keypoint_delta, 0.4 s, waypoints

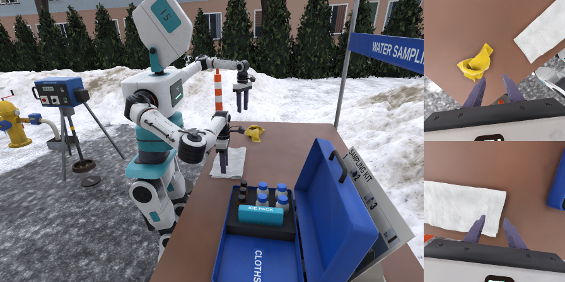R 30 614 1036, 2 100 8, -20 8 -98, 53. L 167 469 1481, 0 100 0, -71 0 -70, 50. Base. Camera 667, -2 42 91, 100 5 0

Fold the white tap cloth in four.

R500540500501498504501501505 L500500500503500502497500496 B500500500
